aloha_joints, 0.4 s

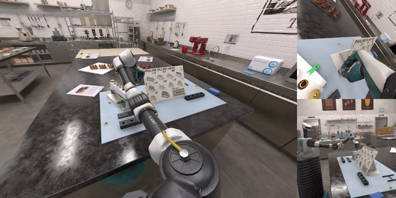R joints 70 36 50 -19 -101 53, 500 -652 223, 0 0 -100, -2 -100 0, 7, tips 15 33 124, 23 54 125, 6 56 125, -11 43 56, -22 42 51. Torso joints 346. Base. Head -58 34. Camera 57 -81 563, 41 -70 -58, -85 -53 3
[1.221, 0.626, 0.866, -0.334, -1.757, 0.920, 0.07, 0.015, 0.033, 0.124, 0.023, 0.054, 0.125, 0.006, 0.056, 0.125, -0.011, 0.043, 0.056, -0.022, 0.042, 0.051, 0.346, 0.000, 0.000, 0.000, -1.016, 0.599]

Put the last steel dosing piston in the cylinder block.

[1.301, 0.477, 0.769, -0.397, -1.684, 0.891, 0.00, 0.015, 0.046, 0.120, 0.022, 0.048, 0.123, 0.005, 0.048, 0.122, -0.011, 0.043, 0.055, -0.022, 0.042, 0.051, 0.346, 0.000, 0.000, 0.000, -1.016, 0.599]
